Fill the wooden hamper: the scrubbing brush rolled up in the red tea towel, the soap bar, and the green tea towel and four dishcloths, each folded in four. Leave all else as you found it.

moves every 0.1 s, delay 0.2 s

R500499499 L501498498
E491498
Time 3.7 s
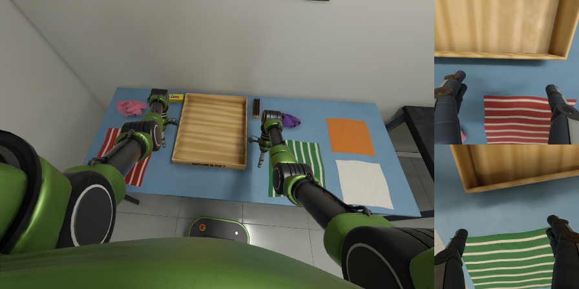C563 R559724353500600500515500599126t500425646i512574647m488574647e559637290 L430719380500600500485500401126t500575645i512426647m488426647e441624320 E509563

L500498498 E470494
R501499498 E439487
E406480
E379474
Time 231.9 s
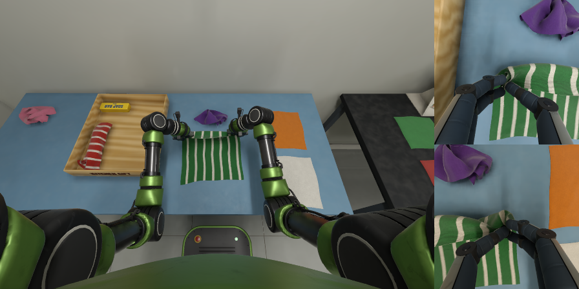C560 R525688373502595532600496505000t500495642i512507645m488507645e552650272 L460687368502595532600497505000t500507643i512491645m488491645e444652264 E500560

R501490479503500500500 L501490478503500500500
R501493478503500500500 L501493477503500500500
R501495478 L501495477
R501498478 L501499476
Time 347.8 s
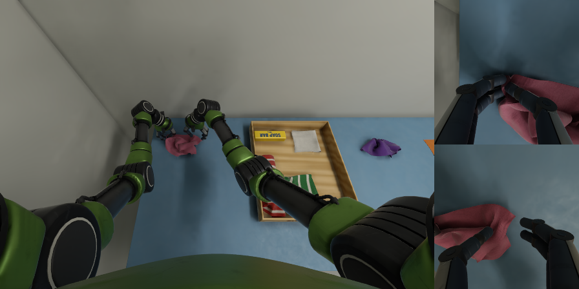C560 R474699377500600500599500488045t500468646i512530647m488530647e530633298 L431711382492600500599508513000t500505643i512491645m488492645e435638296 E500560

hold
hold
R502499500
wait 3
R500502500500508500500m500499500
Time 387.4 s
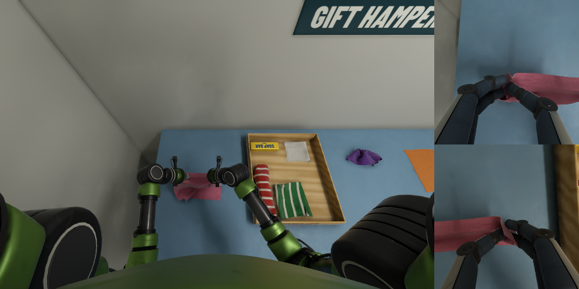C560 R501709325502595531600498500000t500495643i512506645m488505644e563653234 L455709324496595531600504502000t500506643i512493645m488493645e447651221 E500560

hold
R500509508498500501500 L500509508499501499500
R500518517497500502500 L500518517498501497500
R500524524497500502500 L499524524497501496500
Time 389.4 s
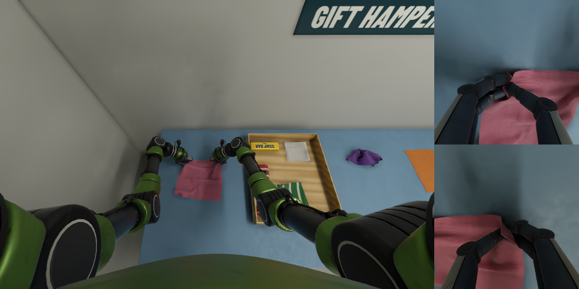C560 R501738358483598507599517501000t500495643i512506645m488505645e547648277 L455738358518598506598482499000t500506643i512493645m488493645e440648276 E500560

L501500503499500499500
L501499499
hold
hold
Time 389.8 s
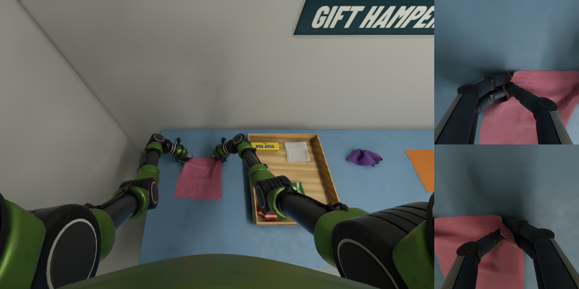C561 R501740361479598504598521500000t500495643i512506645m488505645e546644286 L455740360521598503598479500000t500506643i512493645m488493645e439644285 E500560

R500499499
hold
hold
R500499499500500498500t500506497i500494498m500496498 L500499499500500502500t500496499m500504499
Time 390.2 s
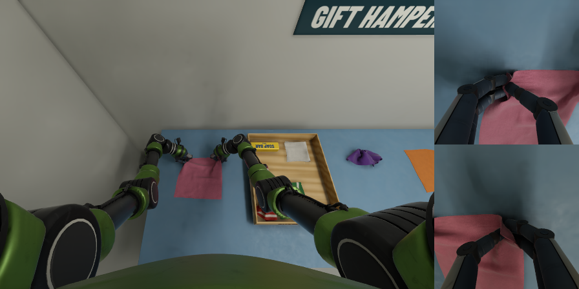C560 R501740361479598504598521501000t500495643i512506645m488505645e546644287 L455740361521598503598479500000t500506643i512493645m488493645e438644286 E500560

R501499499500500496500t500500499i500500499m500501500 L500498499500500504500t500502500i500499500m500499500
R501499498500500495500t500492502i500507501m500508502 L500498498500500505500t500508502i500494501m500494501
R502499498500500495500t500491503i500508502m500508502 L499499498500500506500t500510503i500493502m500493502
R503499499500500495500t500487503i500512502m500512502 L498500498500500506500t500511502i500490501m500490501
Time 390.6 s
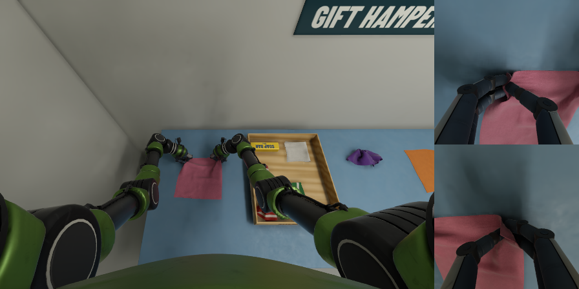C560 R501740361482598504598518501000t500494643i512506645m488506645e546644286 L455740361518598503598482500000t500507643i512492645m488492645e439645285 E500560

R504499500500500494500t500494501i500506501m500506501 L497499500500500506500t500506501i500494501m500494501
R504499499500500494500t500492500i500508500m500508500 L496499500501500505500t500507500i500493500m500493500
R505499499500500494500t500497500i500503500m500503500 L496499500501500505500t500504500
R505499498500500495500t500493500i500507500m500507500 L495500498500499505500t500507500i500493500m500493500
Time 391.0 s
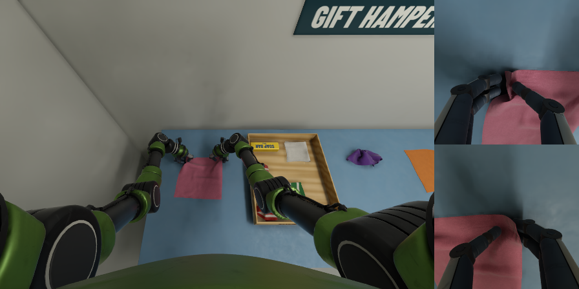C560 R502740361489599504599511500017t500482646i512517647m488517647e545644286 L454740361511599503599489500018t500518645i512483647m488483646e440645283 E500560

R506499499500500495500t500497500i500503500m500503500 L495499498500500506500t500504500i500496500m500496500
R506499499500500495500t500492500i500508500m500508500 L495499498500500506500t500507500i500493500m500493500
R507499499500500494500t500497500i500503500m500503500 L494499499500500505500t500504500i500496500m500496500
R508499499t500495500i500505500m500505500 L493500499t500504500i500496500m500496500
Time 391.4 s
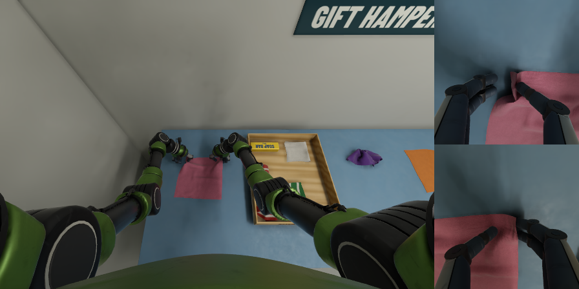C560 R504740361496600504600504501029t500476646i512523647m488522647e545644285 L452740360504600503600496500031t500525645i512477647m488477646e441646282 E500560

R509500499 L491500500500500502500i500497500m500497500
R512500499m500503500 L489499499
R514500499t500498500i500502500m500502500 L487499499t500501500i500498500
R516500499 L486499499t500501500
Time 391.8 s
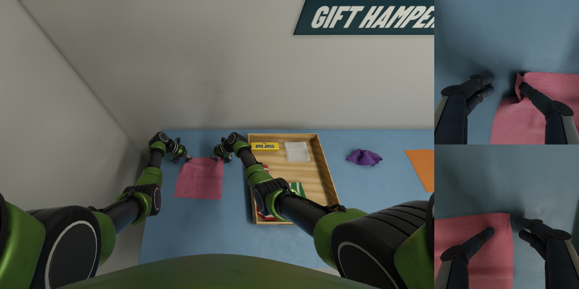C560 R507740361500600504600500501040t500471646i512528647m488528647e545644284 L449740360500600503600500500040t500529645i512472647m488472646e441646281 E500560

R515500499m500501500 L486500499t500501500m500499500
R514499499 L487500499t500501500
R512498499t500498500i500502500m500502500 L489499498t500502500i500498500m500498500
R509495499 L491495498
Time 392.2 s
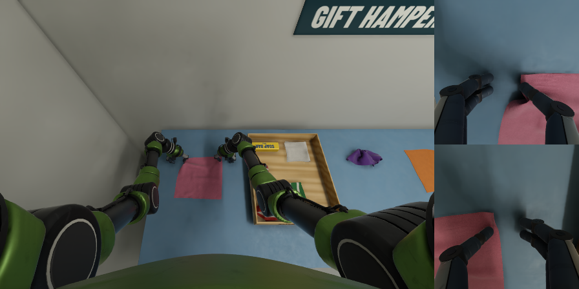C560 R512740361500600504600500501043t500469646i512529647m488529647e547645284 L443740360500600503600500500043t500530646i512471647m488471646e439646282 E500560

R507491498t500498500i500502500m500502500 L493491498t500502500i500498500m500498500
R506485497 L495484497
R505478496t500498500i500502500m500502500 L496478497t500502500i500498500m500498500
R504473496 L497472496
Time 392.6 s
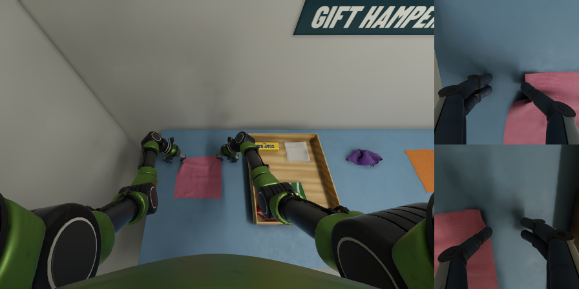C560 R516738361500600504600500500046t500468646i512531647m488531647e548646282 L440738360500600503600500500046t500532645i512469647m488469646e438646281 E500560

R503471496 L498471496
R502479497 L499479497
hold
hold
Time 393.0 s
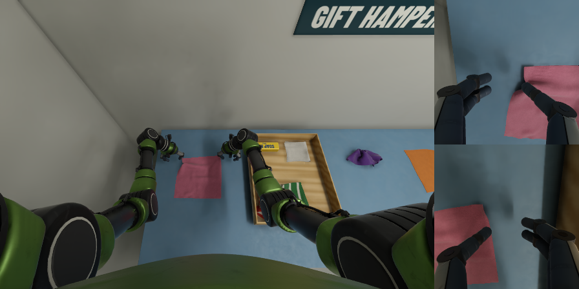C560 R517729360500600504600500501049t500466646i512532647m488532647e550648277 L439729359500600503600500500049t500534645i512467647m488468646e438648277 E500560

hold
R489497489 L501501500
R479494478 L502502500
R472494470 L503503500
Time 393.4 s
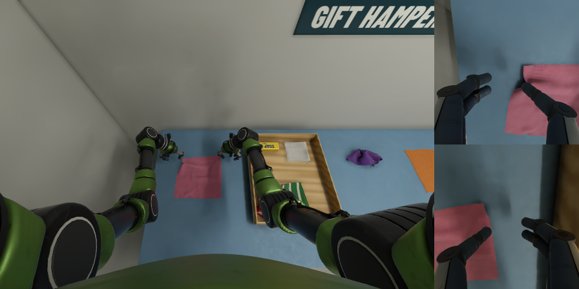C560 R517728359500600504600500500049t500466646i512532647m488532647e550649276 L439728359500600503600500500049t500534645i512467647m488467646e439648276 E500560

R471495469 L504504499
R471496470 L504504500
R472497472 L504504500
R474498472 L504504501499500500500
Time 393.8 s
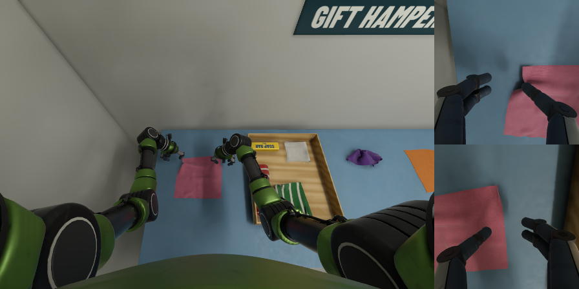C560 R507726350501600504600499500049t500466646i512532647m488532647e549651268 L440729360500600503600500500049t500534645i512467647m488467646e439648277 E500560

R475499472 L504504501
R476500472 L503504501
R476501473499501500500 L503504500
R477502473 L503504500
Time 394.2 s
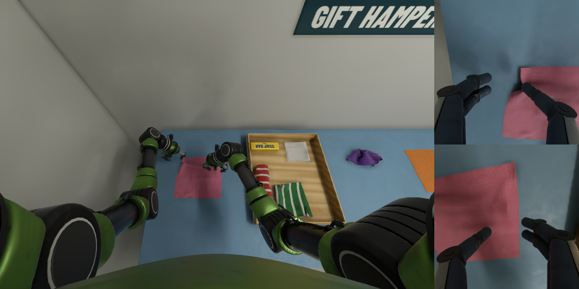C560 R497725340501600504600499500049t500466646i512532647m488532647e549652261 L441731360500600502600500500049t500534645i512467647m488467646e439647278 E500560

R477504474499501500500 L504504500
R478506474 L504504500499500500500
R478507475 L503504500
R479509474499500500500 L503504500
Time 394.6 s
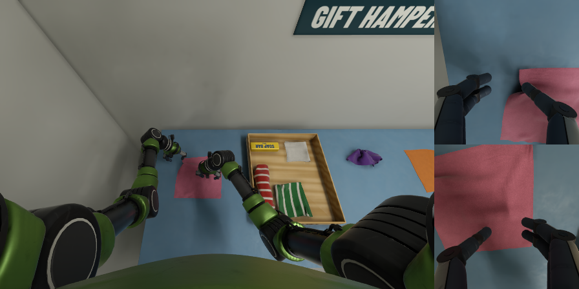C560 R488726330501600503600499499049t500466646i512532647m488532647e549653256 L442733361500600502600500500049t500534645i512467647m488467646e439647279 E500560

R480511474 L503504501
R481512475499501500500 L504503501
R482514476499501500500 L504504500
R482515476 L504504500
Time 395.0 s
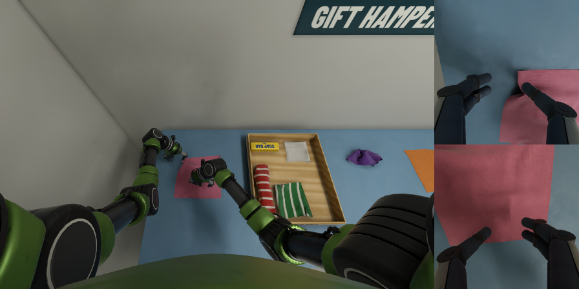C560 R481730321502600502600498499049t500466646i512532647m488532647e549653254 L443735361500600501600500500049t500534645i512467647m488467646e439646281 E500560

R484515478499500500500 L504504500499500500500
R489510484
R495504492
hold
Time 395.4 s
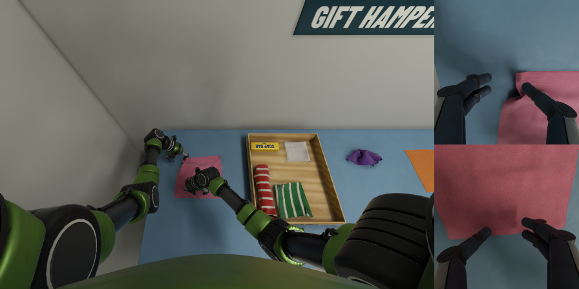C560 R474736313502600500600498499049t500466646i512532647m488532647e548653253 L444737362500600500600500500049t500534645i512467647m488467646e439646283 E500560

hold
hold
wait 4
R501502499 L500501498
R501505499 L500504498
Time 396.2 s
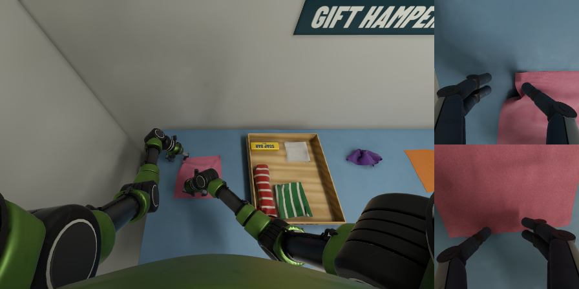C560 R474736312502600500600498499049t500466646i512532647m488532647e548653253 L445737361500600500600500500049t500534645i512467647m488467646e439645283 E500560

R500508499 L499506499
R500508499 L499505500
R500508500 L499505500
R501508499 L500505499
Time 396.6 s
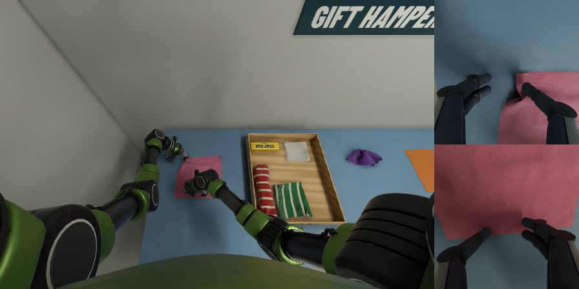C560 R473738312502600500600498499049t500466646i512532647m488532647e547653253 L444738361500600500600500500049t500534645i512467647m488467646e439645284 E500560

R501508499 L500505498
R501507499 L500504499
L500504499
R501503499500501500500 L500503500
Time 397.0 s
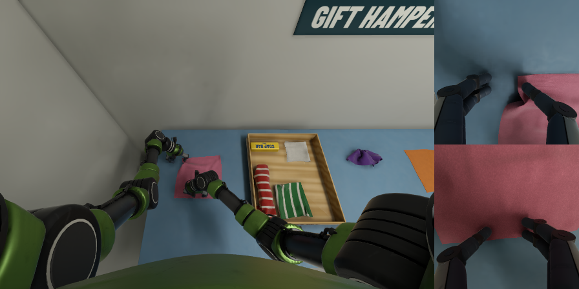C560 R473741312502600500600498499049t500466646i512532647m488532647e546653254 L444741361500600500600500500049t500534645i512467647m488467646e439644285 E500560

L499502500
L499502501
L498501504
Rt500498500m500501500 L498501506
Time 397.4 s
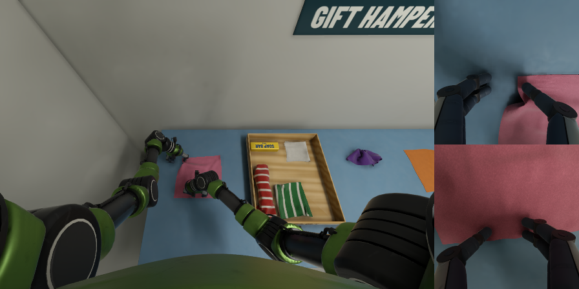C560 R473742313501600500600499498049t500467645i512532647m488533647e546653255 L443741362501600500600499500049t500534645i512467647m488467646e438644287 E500560

L497501507
L497501508
L497501508
L498501508
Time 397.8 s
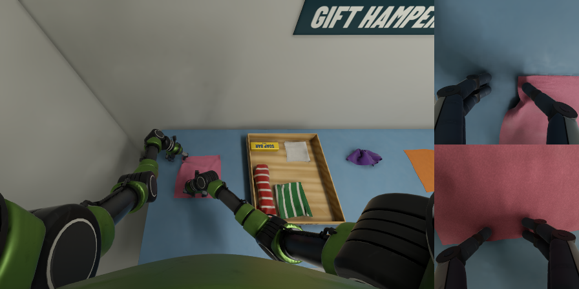C560 R473742313501600500600499498049t500466645i512533647m488533647e546653255 L443741364501600500600499500050t500534645i512467647m488467646e437642291 E500560

L499501506
Rt500498501 L499501504
Ri500501499 L500498502t500500501
L500495501
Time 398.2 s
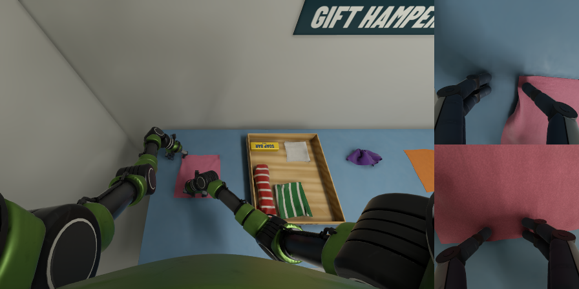C560 R473742313501600500600499498049t500466645i512533647m488533647e546653255 L442741367501600500600499500050t500534645i512467647m488467646e436639295 E500560

L500489501
L500483501
Rt500497501i500500501 L500479499t500500499
L501478499
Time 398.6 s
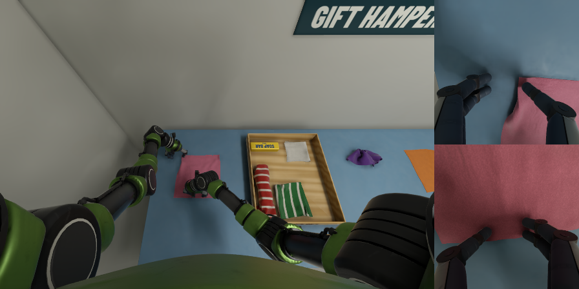C560 R473741312501600500600499498050t500466645i512533646m488533647e546653255 L442739368500600500600500500050t500534646i512467647m488467646e437639295 E500560

L501485499
L501492500
hold
hold
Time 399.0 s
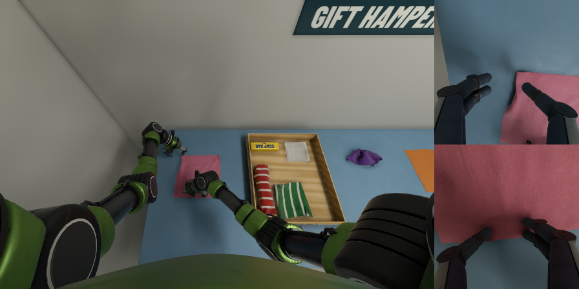C560 R473741313501600500600499498050t500466646i512533647m488533647e546653255 L442732368500600500600500500050t500534645i512467647m488467646e437642290 E500560

hold
L517500498
L534500496
L544501495
Ri500499499 L544501495501500501500
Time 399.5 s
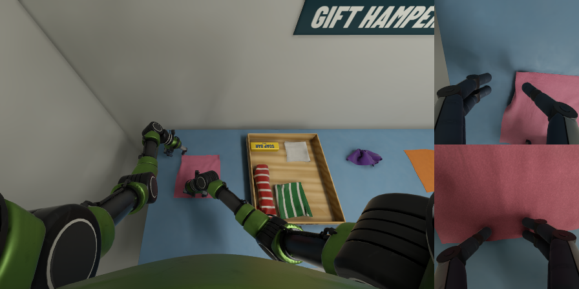C560 R473741312501600500600499498050t500466646i512533647m488533647e546653255 L443732368500600500600500500050t500534645i512467647m488467646e438642289 E500560

Rt500497500m500500499 L541502495
L538502495
Ri500501500 L534503496500501500500
Rm500500501 L530504496
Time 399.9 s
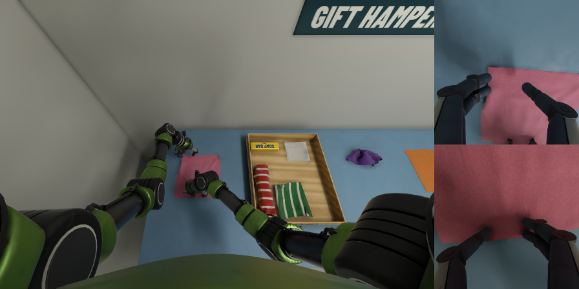C560 R473741312501600500600499498050t500466646i512532646m488533646e546653255 L459733367499600500600501500050t500534645i512467647m488467646e444644286 E500560

Rm500500501 L525504497
L520505497
Rt500498501 L515505498
L510505498500501500500
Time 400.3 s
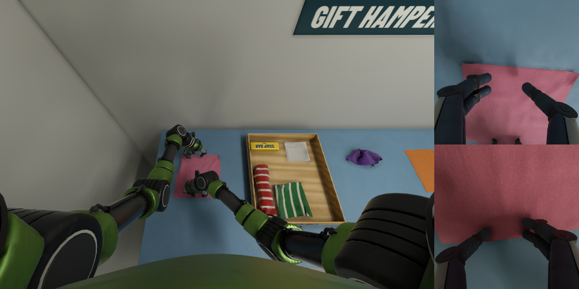C560 R473742312501600500600499498050t500465645i512533646m488533646e546653255 L470735365499600500600501499050t500534645i512467647m488467646e448644286 E500560

L505505499
L502506500
L500508499
L500509499
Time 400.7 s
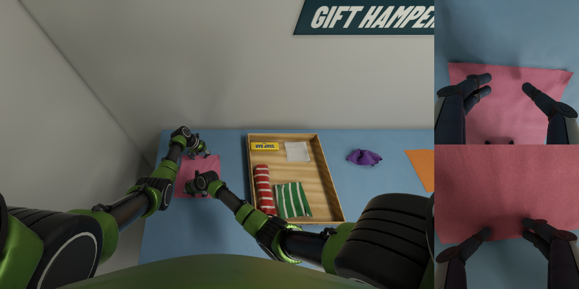C560 R473741312501600500600499498050t500466645i512533646m488533646e546653255 L474737365498600500600502499050t500534645i512467647m488467646e449644287 E500560

L500510499
L500510499
hold
Rt500498501
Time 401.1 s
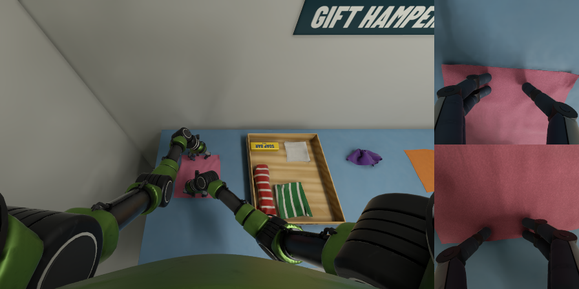C560 R473741312501600500600499498050t500466645i512533646m488533647e546653255 L474740365499600500600501499050t500534645i512467647m488467646e450642290 E500560

hold
Rt500499500
Rt500506499i500496500m500495500 L499502499t500495499i500505499m500504499
Rt500512498i500491499m500491499 Lt500489498i500509499m500509499
Rt500515496i500489498m500488498 Lt500485497i500512498m500512498
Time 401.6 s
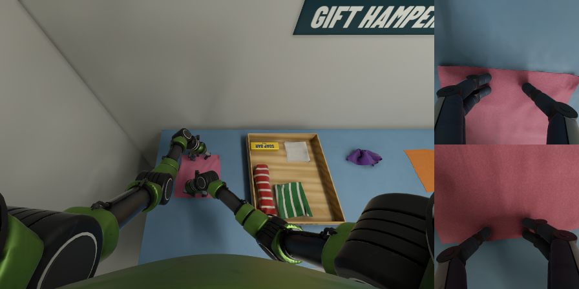C560 R473741313501600500600499498050t500466646i512533646m488533647e546653255 L474741365499600500600501499050t500534645i512467647m488467646e450642291 E500560

Rt500510498 Lt500489498
Ri500495500m500495500 Lt500495500i500505500m500505500
Rt500500501i500499501 Lt500500501
Rm500500501 Lm500500501
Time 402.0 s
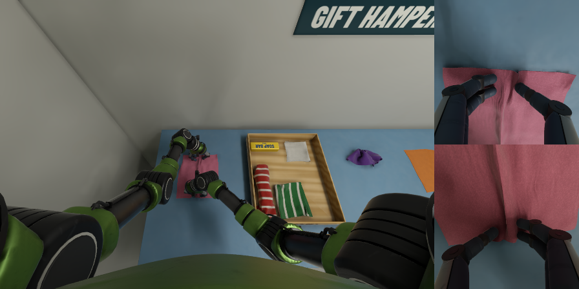C560 R473742312502600500600498498027t500479643i512523645m488523645e546653255 L474742365499600500600501499026t500521642i512478644m488478645e450642291 E500560

Rt500496502i500502501m500502501 Lt500504501i500498501m500498501
Rt500492502i500506501m500506501 Lt500508502i500494501m500494501
Rt500490502i500508501m500508501 Lt500510502i500491501m500491501
Rt500490502i500507501m500508501 Lt500510502i500491501m500491501
Rt500491501i500506500m500507501 Lt500509502i500493501m500493501
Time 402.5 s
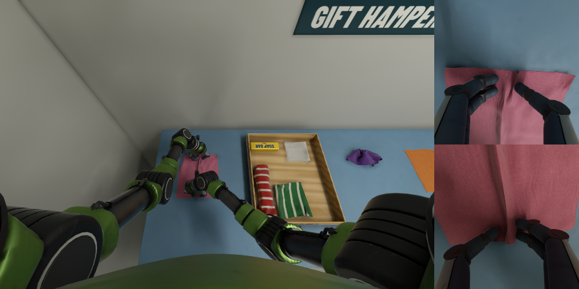C560 R473742312502600500600498498028t500478644i512523646m488523645e546653255 L474742365499600500600501499027t500522644i512478645m488478645e450642291 E500560

Rt500492501i500504500m500505501 Lt500507502i500495502m500495501
Rt500493501i500502500m500504501 L500502498500500501500t500506501i500496501
Rt500497501m500502501 Lt500502500i500498500m500499500
Rt500507499i500495499m500495499 Lt500495499i500504499m500505499
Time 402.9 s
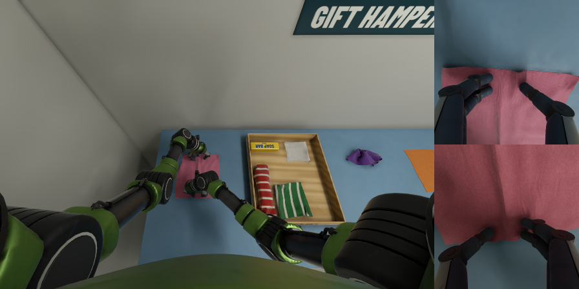C560 R473742313501600500600499498044t500469645i512531646m488530646e546653255 L474741365499600500600501499044t500530645i512469647m488469647e450642291 E500560

Rt500517496i500488498m500488498 L500502498t500488497i500510498m500510498
Rt500525492i500482495m500481495 Lt500481495i500515497m500515497
Rt500518495i500486497m500485497 Lt500484495i500513497m500513497
Rt500506499i500493499m500493499 Lt500492499i500507499m500507499
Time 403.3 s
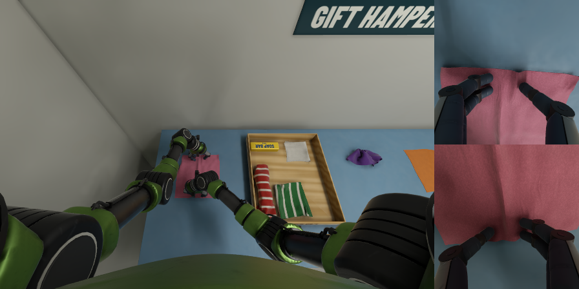C560 R473742313501600500600499498035t500475644i512527646m488526646e546653255 L474741365499600500600501499037t500527644i512472646m488472646e450642291 E500560

Rt500498503i500499502m500499502 Lt500500502i500502501m500502501
Rt500496503i500501502m500501501 Lt500503502i500499501m500499501
Rt500491503i500506502m500506502 Lt500508503i500495502m500495502
Rt500486503i500511502m500511502 Lt500512503i500491502m500491502
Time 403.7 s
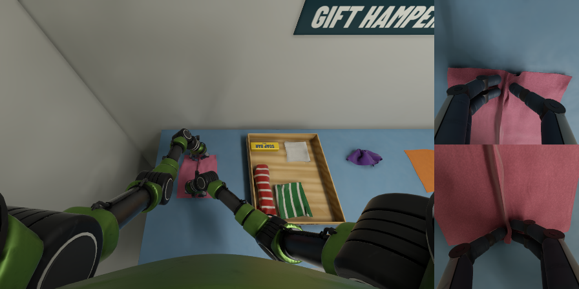C560 R473742312502600500600498498008t500489641i512514643m488514644e546653254 L474742365498600500600502499012t500513641i512483644m488484644e450642291 E500560

Rt500486503i500512502m500512502 Lt500513503i500490502m500490502
Rt500487503i500510502m500511502 Lt500512502i500491501m500491501
Rt500490502i500508501m500509501 Lt500510502i500493501m500493501
Rt500492502m500506501 Lt500508502i500496501m500496501
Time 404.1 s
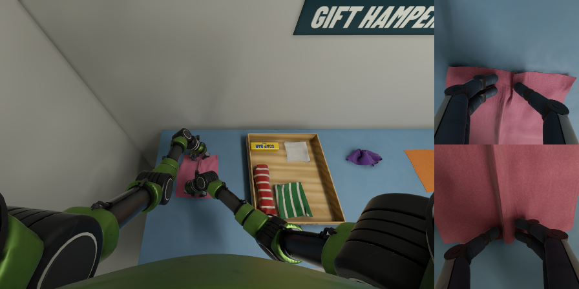C560 R473742312502600500600498498028t500478644i512523646m488522646e546653255 L474741365498600500600502499028t500522644i512476646m488477646e450642291 E500560

R501503499t500493501m500504501 Lt500507501i500500501m500499500
Rt500502500i500497500m500498500 Lt500499500i500503500m500503499
Rt500512497i500490498m500491498 Lt500489498i500508498m500509498
Rt500521494i500483496m500483496 Lt500481494i500514496m500514496
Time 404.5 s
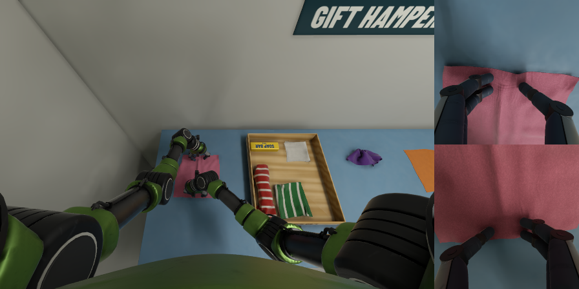C560 R473742313501600500600499498042t500471645i512530647m488530647e546653255 L474741365499600500600502499041t500529645i512471647m488471647e450642291 E500560

Rt500523491i500481494m500481494 Lt500480493i500515496m500515496
Rt500512496i500488497m500488497 Lt500490497i500509498m500509498
Rt500502501i500496500m500497500 Lt500499502i500502501m500502501
Rt500496504i500501502m500501502 Lt500504504
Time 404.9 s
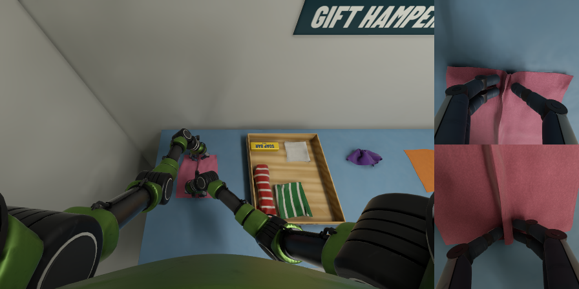C560 R473742312502600500600498498009t500489640i512515643m488515643e546653255 L474742365498600500600502499012t500513640i512483644m488484643e450642291 E500560

Rt500493504i500505503m500504503 Lt500506503i500496502m500496502
Rt500488504i500509503m500509503 Lt500510503i500493502m500493502
Rt500485504i500512503m500512503 Lt500513503i500490502m500490502
Rt500487503i500511502m500511502 Lt500512503i500491502
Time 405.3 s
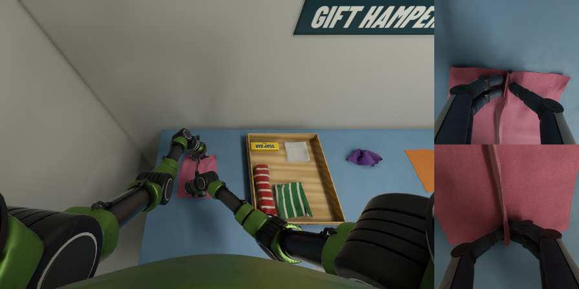C560 R473742312502600500600498498006t500490642i512512644m488513643e546653255 L474742365498600500600502499010t500513643i512485644m488485644e450642291 E500560

Rt500488503i500510502m500509502 Lt500510502i500493501
Rt500490502i500507501m500507501 Lt500509502i500495501
Rm500505501
Rt500497501i500501500m500502501 Lt500503501
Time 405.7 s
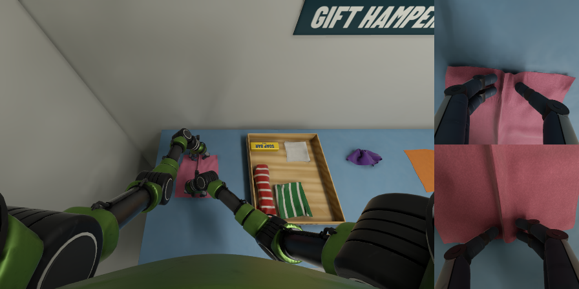C560 R473742313501600500600499498029t500477645i512524646m488524646e546653255 L474741365498600500600502499030t500523645i512476646m488476646e450642291 E500560

Rt500506499i500494499m500495499 Lt500495499i500505499m500504499
Rt500515496i500487497m500488497 Lt500488497i500510498m500509498
Rt500523491i500481494m500481494 Lt500482494i500515496m500513496
Rt500519492i500484495m500484495 Lt500485495i500513497m500512497
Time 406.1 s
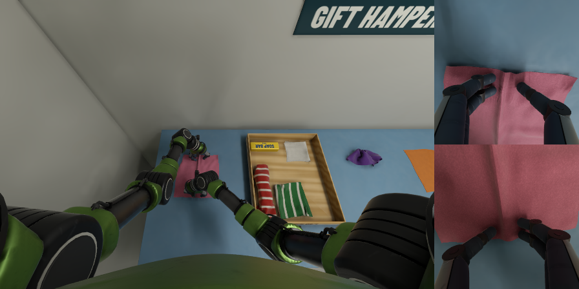C560 R473742313501600500600499498031t500476645i512524646m488525646e546653255 L474741365499600500600501499030t500524645i512476646m488478646e450642291 E500560

Rt500508498i500492499m500492499 Lt500493498i500507499m500506499
Rt500499502i500499501m500499501 Lt500500501i500502500
R500499499500500499500t500496504i500502502m500502502 L501499499500500501500t500504503i500498502m500498502
Rt500491504i500506502m500506502 Lt500508504i500494502m500494502
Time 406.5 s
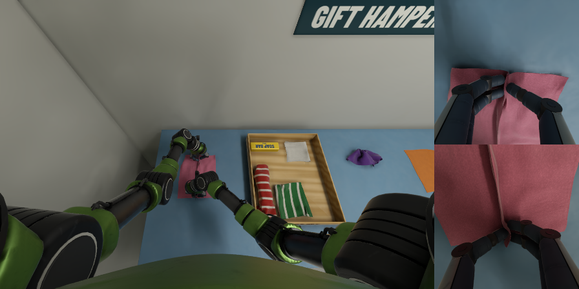C560 R473742312502600500600498498000t500494639i512510643m488510643e546653254 L474742365498600500600502499002t500508640i512489643m488489643e450642290 E500560

Rt500488505i500509503m500508503 Lt500510504i500493503m500492503
Rt500489504i500509503m500508503 L500500499500500501500t500510503i500493502
Rt500490503i500507502m500507502 Lt500509503i500494502
Rt500491503i500505502m500505502 Lt500508502i500495501
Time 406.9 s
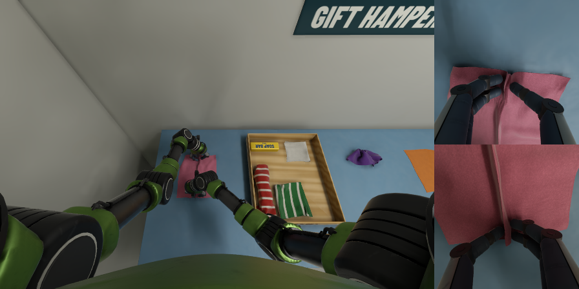C560 R473742313503600500600497498013t500486644i512515646m488516645e545653255 L474742365497600500600503499014t500515644i512484646m488483646e450642291 E500560

Rt500492502i500504501m500504501 Lt500507502
Rt500493502m500503501 Lt500507502
hold
Ri500501500m500501501
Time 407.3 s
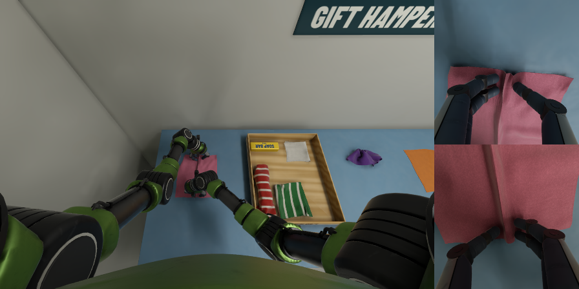C560 R473741313502600500600498498024t500480645i512521647m488521647e546653255 L474741366497600500600503499022t500519645i512479647m488481647e450642291 E500560

R501504498500500499500t500501500i500497499m500498499 Lt500501501i500502500m500502500
Rt500506498i500493498m500494498 Lt500495498i500506498m500505498
R501504498500499498500t500511496i500490497m500491497 L501503498500500501500t500490497i500509497m500509497
Rt500510496i500491497m500492497 Lt500490496i500509497m500508497
R501502499500500498500t500507498i500494498m500494498 L500501498500500502500t500493498
R501501499500500498500t500504499i500496499m500496499 L500500498t500496499i500504499m500504499
